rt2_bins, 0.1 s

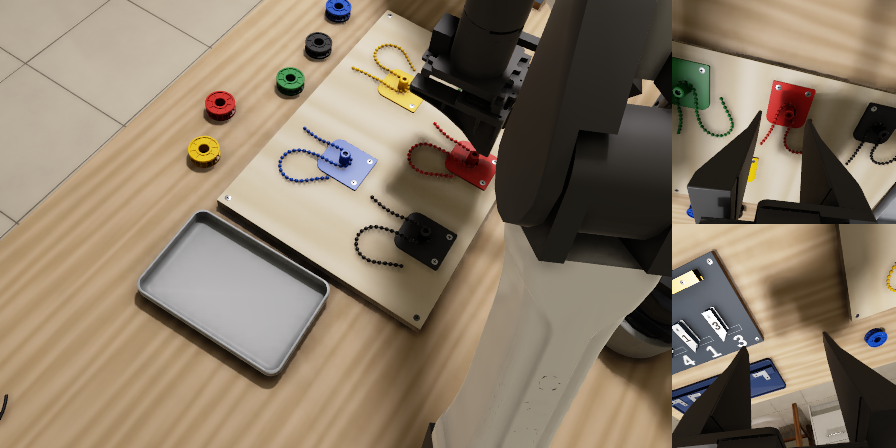R 398 -294 922, 5 5 -100, 7 100 5, 75. L 230 -48 868, -7 -2 -100, -13 99 -1, 44. Camera 178 368 1328, 22 -41 -89, -78 -62 9

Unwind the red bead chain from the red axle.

0 128 128 128 128 128 128 0 132 129 126 127 126 125 190
